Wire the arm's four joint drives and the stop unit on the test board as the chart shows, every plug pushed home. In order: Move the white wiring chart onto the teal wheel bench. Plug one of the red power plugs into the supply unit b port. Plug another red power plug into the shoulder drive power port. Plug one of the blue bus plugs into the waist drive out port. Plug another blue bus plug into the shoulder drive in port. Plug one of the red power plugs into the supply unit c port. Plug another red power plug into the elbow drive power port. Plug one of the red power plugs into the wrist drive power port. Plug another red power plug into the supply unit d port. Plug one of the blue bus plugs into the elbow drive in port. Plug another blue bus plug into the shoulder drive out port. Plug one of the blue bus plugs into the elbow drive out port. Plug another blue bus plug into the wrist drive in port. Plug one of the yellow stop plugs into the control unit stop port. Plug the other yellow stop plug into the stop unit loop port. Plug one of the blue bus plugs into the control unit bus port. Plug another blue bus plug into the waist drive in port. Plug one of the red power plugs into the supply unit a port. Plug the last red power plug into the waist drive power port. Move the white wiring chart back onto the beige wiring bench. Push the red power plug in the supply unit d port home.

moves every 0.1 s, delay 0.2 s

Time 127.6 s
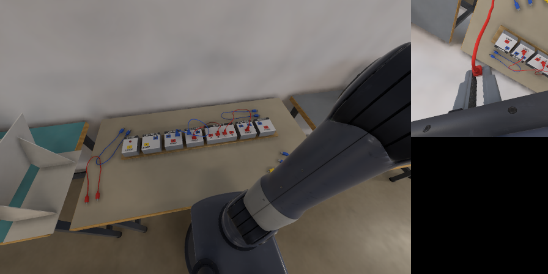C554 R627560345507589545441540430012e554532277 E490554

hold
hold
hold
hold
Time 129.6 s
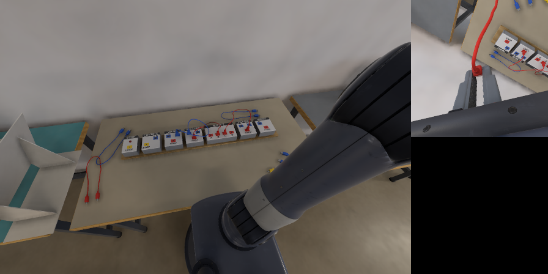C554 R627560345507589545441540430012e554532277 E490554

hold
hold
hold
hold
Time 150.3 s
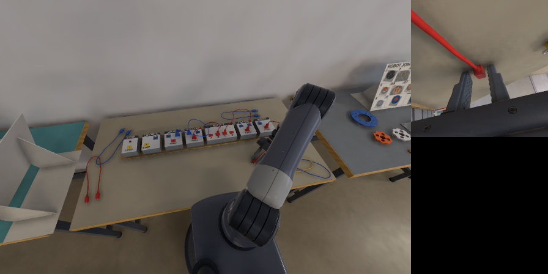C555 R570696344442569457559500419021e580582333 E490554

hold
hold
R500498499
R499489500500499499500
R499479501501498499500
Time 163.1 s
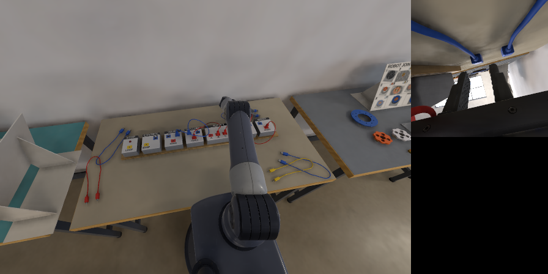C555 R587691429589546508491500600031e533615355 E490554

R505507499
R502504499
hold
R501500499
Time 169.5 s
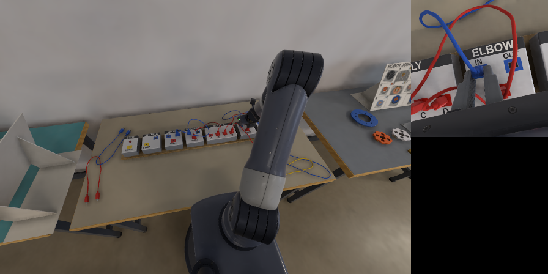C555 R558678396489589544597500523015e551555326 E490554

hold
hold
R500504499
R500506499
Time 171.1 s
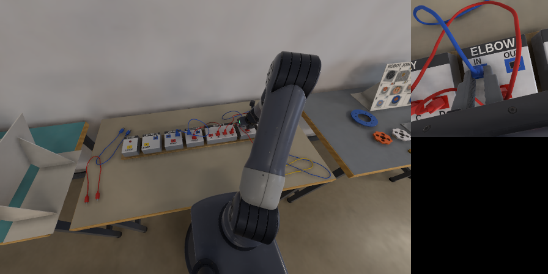C555 R558681396489589545597500523015e551557327 E490554

hold
R500497499500500500514
R500497499500500500511
hold
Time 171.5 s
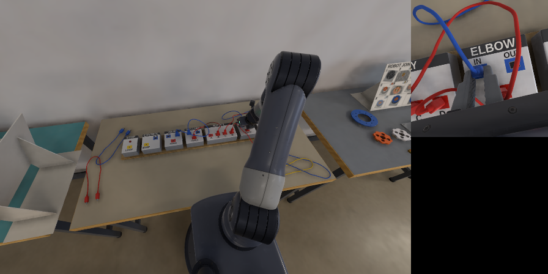C555 R557681395489589544597500523015e551556327 E490554

hold
R501498499
R502488495
R502477492
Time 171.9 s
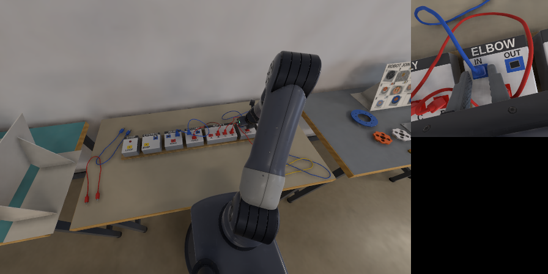C555 R557680396489589544597500523025e551556327 E490554

R503469493498497500500
R504467496495494499500
R505476503492491497500
R504485509489488496500
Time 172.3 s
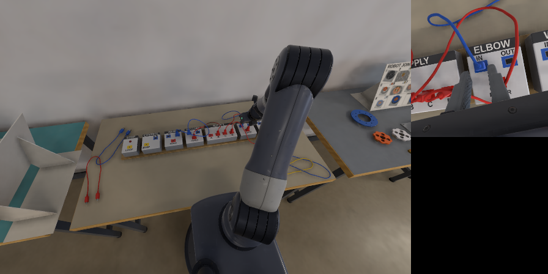C555 R558670394488590542596500526026e550551321 E490554

R504493513488486495500
R505496514488486494500
R504498515488486494500
R503498516489486493500
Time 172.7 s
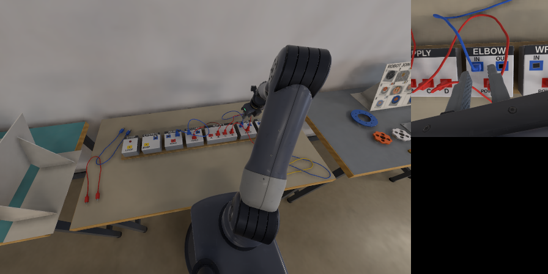C555 R560664398488596525590500543026e550551321 E490554

R503499516490486493500
R503499516490486492500
R504500516490486491500
R504500516491486491500
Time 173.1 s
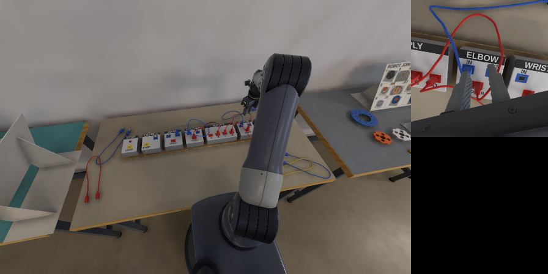C555 R562663405495600506579500562026e549559330 E490554

R504500515492486491500
R503500515492486490500
R503501516492486490500
R504503516493486489500
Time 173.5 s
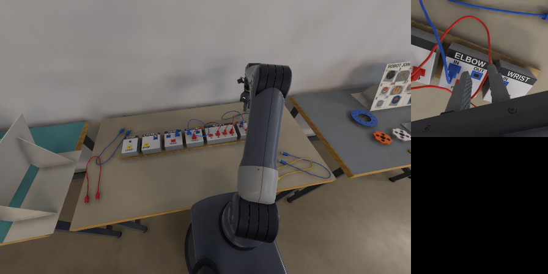C555 R564663412509599493564500577026e546570339 E490554

R504503515494487489500
R504503515494486488500
R504504515495486488500
R503506515496486488500
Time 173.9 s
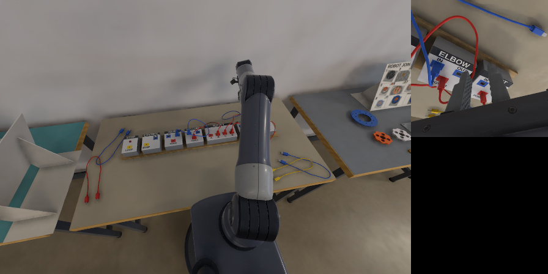C555 R565665419527595486546500589026e542582346 E490554

R504506515496486487500
R504508514496486487500
R503509513498486487500
R503510513499485487500
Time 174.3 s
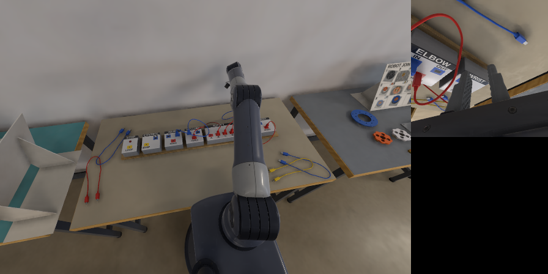C555 R567667426547587487527500596026e537594351 E490554

R503511512499485487500
R504512511499486487500
R504513509500486487500
R504513509501486487500
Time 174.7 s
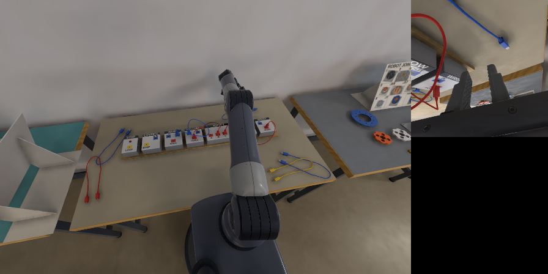C555 R568672432565576497505500600026e532601353 E490554

R504512508502486487500
R505513508502486487500
R506513507503486487500
R507513507504486488500
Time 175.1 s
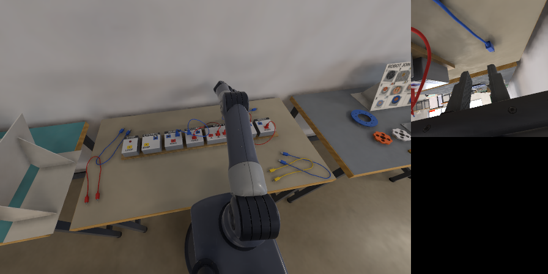C555 R570678436578562513484500599026e529603353 E490554

R508512506504489490500
R509512505502492493500
R510509505501496497500
R511507504
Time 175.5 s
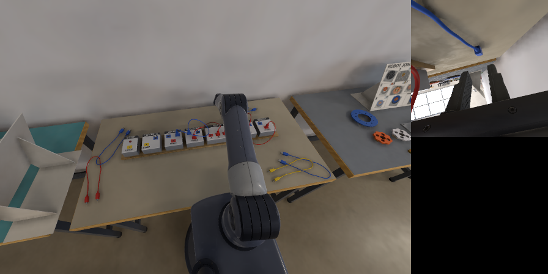C555 R573684439583547530466500594026e528605354 E490554

R507503502
hold
R500499499
hold
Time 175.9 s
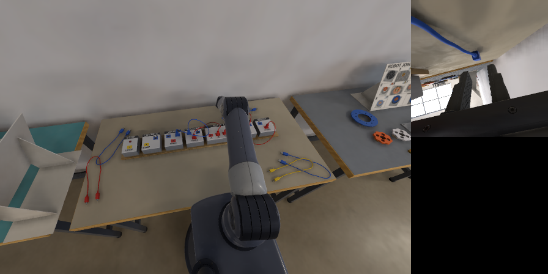C555 R577687441583546532464500593026e530609354 E490554

R502500500
R513503503
R525507506
R528510506
R523511505
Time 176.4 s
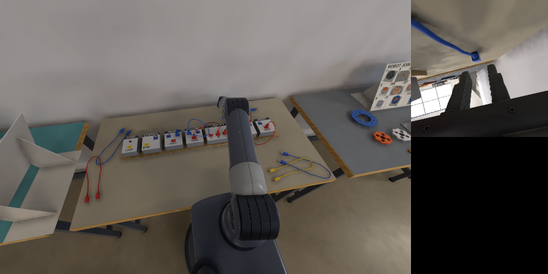C555 R580688442583546532464500593026e531611355 E490554

R516510504
R510509503
R505507501
R502504500
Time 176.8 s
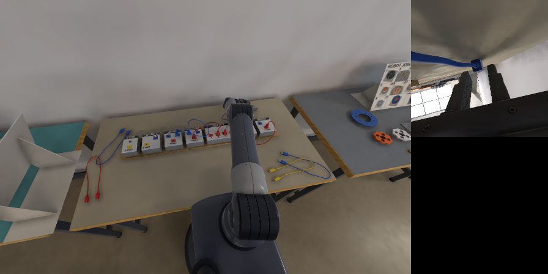C555 R589693444583546532464500593026e537619355 E490554

hold
hold
hold
R501500499501500500474
hold
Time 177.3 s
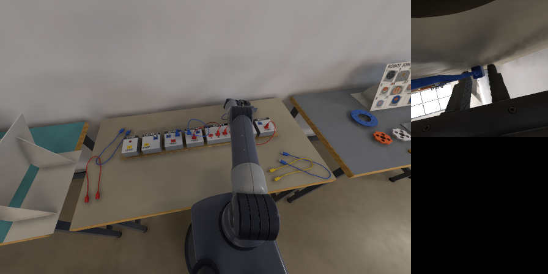C555 R590695445583546532464500593026e537622355 E490554

hold
R500499500
hold
hold
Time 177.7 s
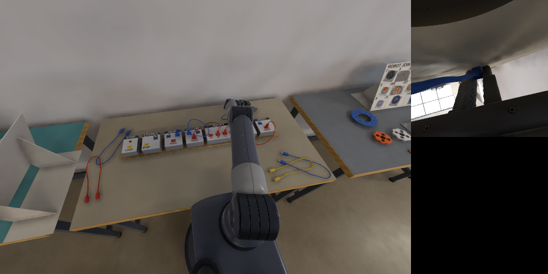C555 R590695445583546532464499593012e537622355 E490554

R498493499
R495482498
R487471497498501504500
R476464494495502511500
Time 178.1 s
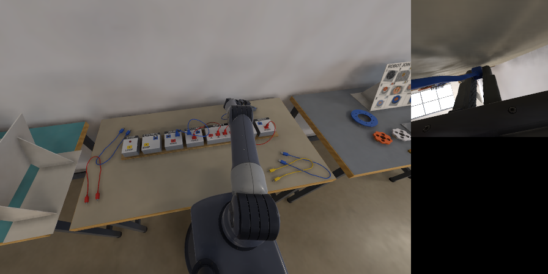C555 R589693445583545532464499593012e537621355 E490554

R466460492494502516500
R461462490494502518500
R458466489493503519500
R456469488493503519500
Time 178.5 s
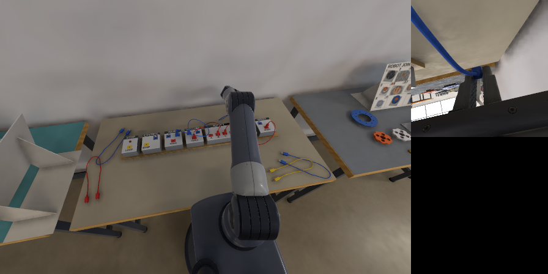C555 R578678443575561527466499594012e534603354 E490554

R453472486493502519500
R453476484493502519500
R453478482494502519500
R452480480494503519500
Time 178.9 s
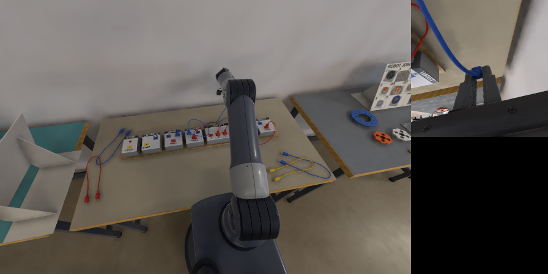C555 R558665438556581518469499595012e530587349 E490554

R451483478494503519500
R451486476494502519500
R453487474494502520500
R452488472494502520500
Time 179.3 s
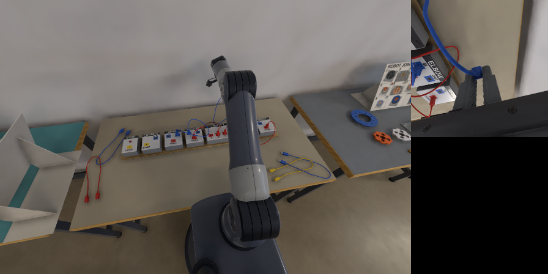C555 R537657429532594510473499596012e526577344 E490554

R455491469495502519500
R456493466495502519500
R458495462495503520500
R461498460495503520500
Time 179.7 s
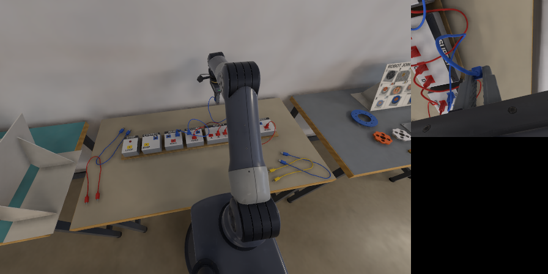C555 R517652417504600502476499597012e525567337 E490554

R465502457495502520500
R469508455495502519500
R474518457496502518500
R480530462496502517500
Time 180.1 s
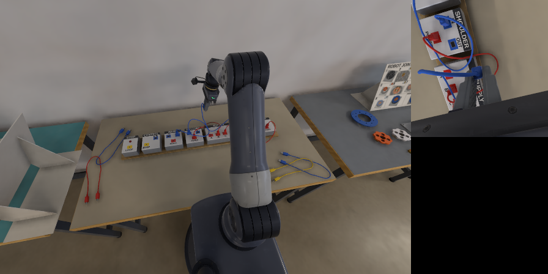C555 R501653400476597496479499598012e525557329 E490554

R487537471497502513500
R494536483499501507500
R498529491500500502500
R500521496
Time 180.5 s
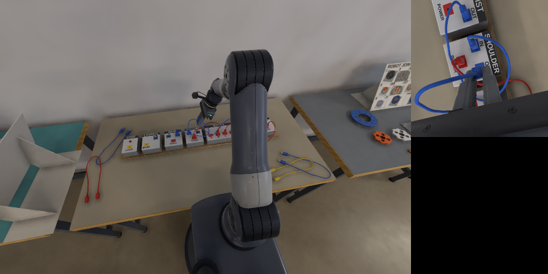C555 R492666386456589493482499598012e526555328 E490554

R500512498
hold
hold
hold
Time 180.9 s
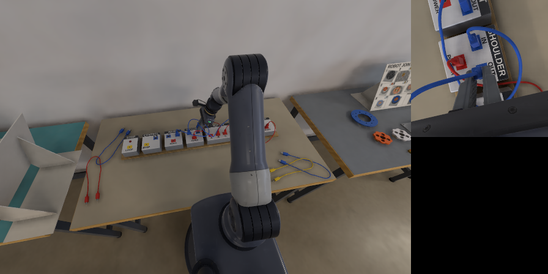C555 R492674385455589492482499598012e525559331 E490554

hold
R500505501500496500500
R500509501499493500500
R500508501499495500500
R500504500
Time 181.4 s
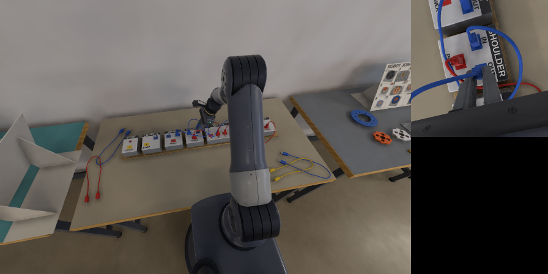C555 R492675385456589491478500598012e525560332 E490554

R500503499
R501504499
R501505499
R501505499
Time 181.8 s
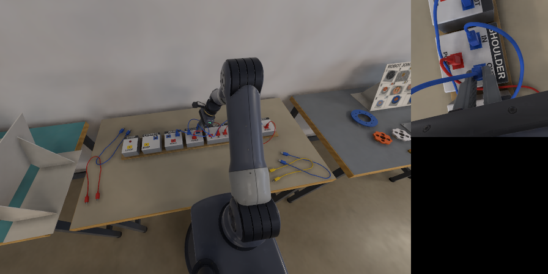C555 R492678385456589489476500597012e525563335 E490554

hold
hold
hold
R501504499
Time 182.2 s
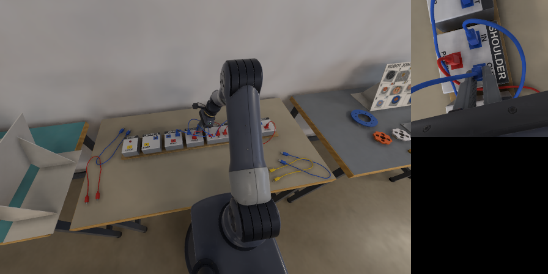C555 R492679385456589489476500597012e525564335 E490554

R501506499
R501507499
R501509499
R501510499
R501509499
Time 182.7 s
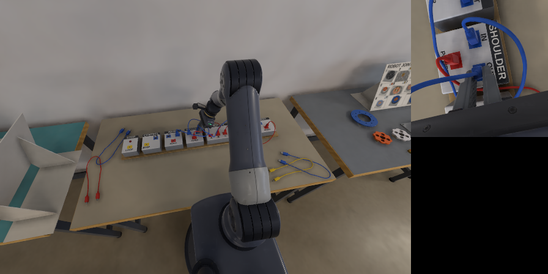C554 R492680385455589489476500597012e525565336 E490554

R501509499
hold
R501506499
R501503499
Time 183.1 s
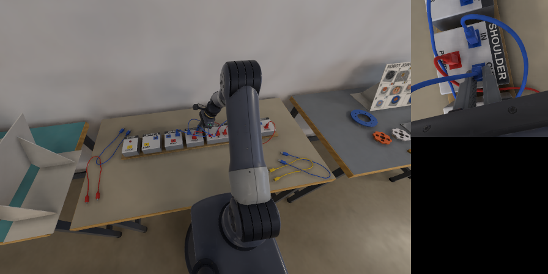C554 R492681386455588489476500597012e525566337 E490554

R501500499
R501498499
hold
hold
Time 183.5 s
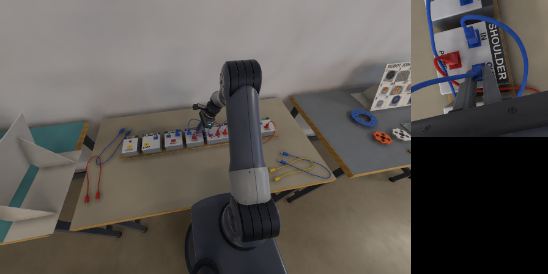C555 R492681385455589489476500597012e525565336 E490554

R501498500500500500515
R501498500500500500511
hold
hold
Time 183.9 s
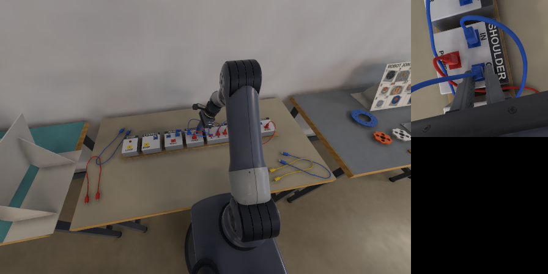C555 R492681385456589489476500597021e525565336 E490554

R503493499501500500500
R507483499503501500500
R513473499503505500500
R520466498501509501500
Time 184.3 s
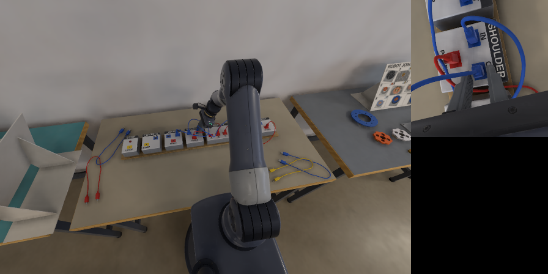C555 R493678385456589490476499597023e525564335 E490554

R523466496498512501500
R523473494495515501500
R521479493493516501500
R522482492492517502500
